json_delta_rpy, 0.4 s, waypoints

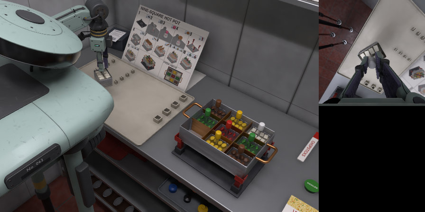R 527 235 208, 1 2 -100, 82 57 2, 18. Base. Camera -165 -602 945, 59 45 -66, 64 -77 4

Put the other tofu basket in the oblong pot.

{"arm": {"position": {"x": 5.2, "y": -157.3, "z": 32.6}, "rotation": {"roll": -0.5, "pitch": 0.2, "yaw": 9.5}, "grip": 0.09}, "base": {"forward": -0.1, "left": 0.0, "turn_left": 0.0}}
